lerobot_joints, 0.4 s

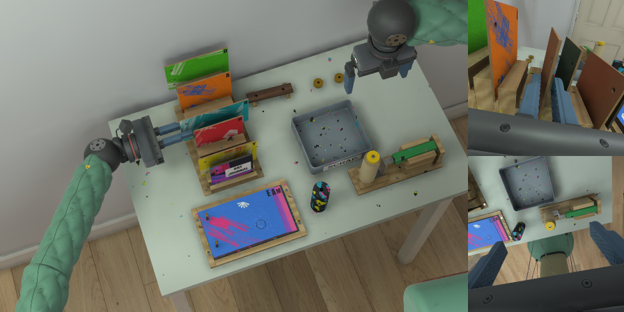R joints 101 40 -78 117 -74 103 -101, 634 -92 362, 0 0 -100, 0 -100 0, 110. L joints 71 64 -90 93 1 59 -114, 771 302 114, 4 -100 0, -100 -4 -6, 15. Torso joints 613. Base. Camera -30 371 1708, 40 -9 -91, -30 -95 -4
{"right_j1.pos": 101.1, "right_j2.pos": 40.1, "right_j3.pos": -78.1, "right_j4.pos": 116.7, "right_j5.pos": -74.0, "right_j6.pos": 102.8, "right_j7.pos": -100.8, "right_grip.pos": 100, "left_j1.pos": 70.8, "left_j2.pos": 64.2, "left_j3.pos": -90.1, "left_j4.pos": 92.7, "left_j5.pos": 0.7, "left_j6.pos": 59.4, "left_j7.pos": -113.7, "left_grip.pos": 14, "t1.pos": 613.0, "forward.pos": 0.0, "left.pos": 0.0, "turn_left.pos": 0.0}

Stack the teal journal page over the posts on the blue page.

{"right_j1.pos": 101.0, "right_j2.pos": 40.2, "right_j3.pos": -78.1, "right_j4.pos": 116.7, "right_j5.pos": -74.0, "right_j6.pos": 102.8, "right_j7.pos": -100.8, "right_grip.pos": 100, "left_j1.pos": 70.8, "left_j2.pos": 64.2, "left_j3.pos": -90.1, "left_j4.pos": 92.7, "left_j5.pos": 0.7, "left_j6.pos": 59.4, "left_j7.pos": -113.7, "left_grip.pos": 0, "t1.pos": 613.0, "forward.pos": 0.0, "left.pos": 0.0, "turn_left.pos": 0.0}
